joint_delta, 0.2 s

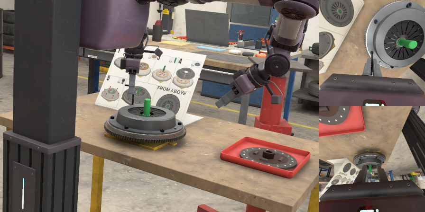R joints 71 92 -94 114 -50 33 25, 351 -272 988, 0 70 -71, -100 0 0, 30. L joints 104 28 -128 107 -56 3 -70, 431 122 938, 0 -1 -100, -84 -55 0, 5. Torso joints 822. Base. Camera -891 -815 1296, 83 51 -24, 54 -84 9

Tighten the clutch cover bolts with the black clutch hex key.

L506496491500508505436495 B500500500
